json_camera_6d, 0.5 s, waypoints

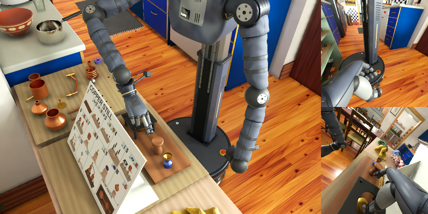R -71 72 1171, 9 76 65, 50 53 -69, 94, tips 15 -8 124, 23 102 126, 6 101 125, -10 40 65, -22 41 58. L 406 247 1429, 55 36 75, 48 60 -64, 37, tips 15 -21 124, 21 -72 126, 4 -73 125, -13 -73 121, -28 -75 109. Base. Camera 1758, 0 -72 -70
{"right": {"position": [-0.071, 0.072, 1.171], "rotation": [0.864, -0.382, 0.327, 0.495, 0.532, -0.687], "gripper": 0.094, "thumb": [0.015, -0.008, 0.124], "index": [0.023, 0.102, 0.126], "middle": [0.006, 0.101, 0.125], "ring": [-0.010, 0.040, 0.065], "little": [-0.022, 0.041, 0.058]}, "left": {"position": [0.406, 0.247, 1.429], "rotation": [0.684, -0.712, -0.155, 0.480, 0.601, -0.639], "gripper": 0.037, "thumb": [0.015, -0.021, 0.124], "index": [0.021, -0.072, 0.126], "middle": [0.004, -0.073, 0.125], "ring": [-0.013, -0.073, 0.121], "little": [-0.028, -0.075, 0.109]}, "base": [0.000, 0.000, 0.000]}

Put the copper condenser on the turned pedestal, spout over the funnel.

{"right": {"position": [-0.084, 0.031, 1.164], "rotation": [0.865, -0.381, 0.327, 0.495, 0.536, -0.684], "gripper": 0.094, "thumb": [0.015, -0.007, 0.124], "index": [0.023, 0.102, 0.126], "middle": [0.006, 0.101, 0.126], "ring": [-0.010, 0.040, 0.066], "little": [-0.021, 0.039, 0.060]}, "left": {"position": [0.407, 0.246, 1.428], "rotation": [0.684, -0.712, -0.155, 0.480, 0.601, -0.639], "gripper": 0.037, "thumb": [0.015, -0.020, 0.124], "index": [0.021, -0.073, 0.125], "middle": [0.004, -0.073, 0.125], "ring": [-0.013, -0.073, 0.121], "little": [-0.028, -0.075, 0.109]}, "base": [0.000, 0.000, 0.001]}
